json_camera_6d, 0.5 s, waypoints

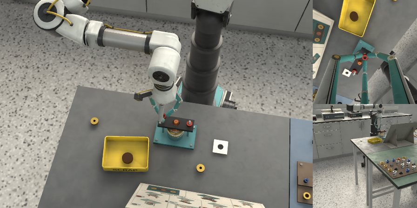R 24 39 1282, 1 49 87, 18 -86 48, 15, tips 0 -15 199, 13 7 199, -12 6 199. Base. Camera 2065, -1 -49 -87
{"arm": {"position": [0.024, 0.039, 1.282], "rotation": [-0.983, -0.154, 0.102, 0.184, -0.857, 0.481], "gripper": 0.015, "thumb": [0.000, -0.015, 0.199], "index": [0.013, 0.007, 0.199], "middle": [-0.012, 0.006, 0.199]}, "base": [0.000, 0.000, 0.000]}

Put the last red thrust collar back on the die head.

{"arm": {"position": [0.024, 0.047, 1.296], "rotation": [-0.983, -0.154, 0.102, 0.184, -0.857, 0.481], "gripper": 0.000, "thumb": [0.000, -0.008, 0.197], "index": [0.004, 0.001, 0.195], "middle": [-0.006, 0.004, 0.197]}, "base": [0.000, 0.000, 0.000]}
